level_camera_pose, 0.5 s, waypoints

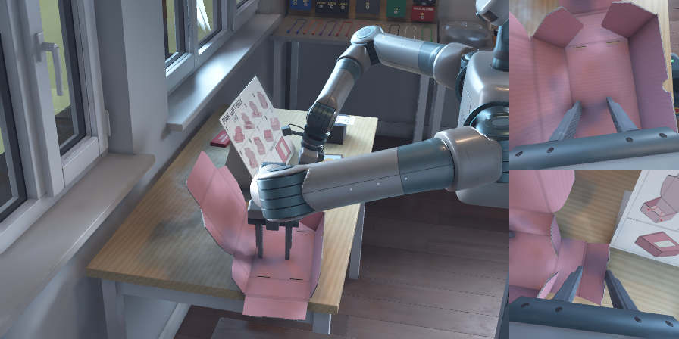R 120 947 1751, -28 96 -2, 11 5 99, 56. L 56 984 1496, 2 98 20, 99 0 -12, 60. Base. Camera 1000, 0 44 90, 100 0 0
R530737688472596498511505599056 L514746624502598520599500488060 B500500500

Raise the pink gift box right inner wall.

R528734670472596496510507599054 L514748624503598521599500488060
